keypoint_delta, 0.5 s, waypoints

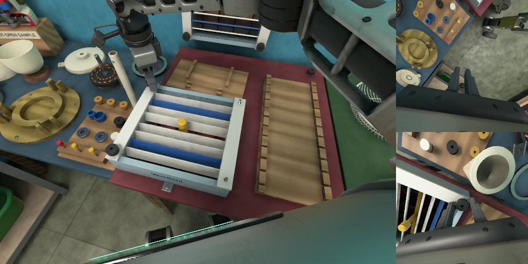R -136 348 395, 0 100 0, -40 0 92, 37. L -409 161 143, 0 100 0, 23 0 -97, 13. Base. Head -13 57. Camera 438, 0 84 54, 100 0 0

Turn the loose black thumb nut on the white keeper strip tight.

R500500500493500539507500459 B500500500
